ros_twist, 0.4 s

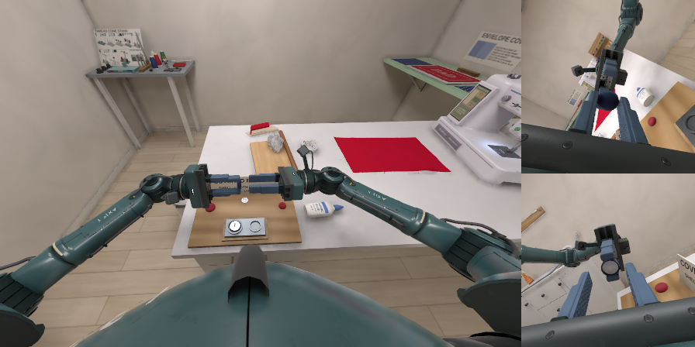R 417 0 207, -1 100 2, 94 2 -35, 47. L 417 48 204, 0 -100 1, -34 -1 -94, 28. Base. Camera 110 -4 557, 70 -3 -71, -5 -100 0

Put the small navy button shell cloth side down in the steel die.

right_twist: {linear: {x: 0.001, y: 0.008, z: -0.004}, angular: {x: 0.00, y: 0.00, z: 0.00}}
right_gripper: {position: 0.047}
left_twist: {linear: {x: 0.000, y: 0.000, z: 0.000}, angular: {x: -0.01, y: 0.00, z: 0.00}}
left_gripper: {position: 0.024}
cmd_vel: {linear: {x: 0.000, y: 0.000}, angular: {z: 0.000}}
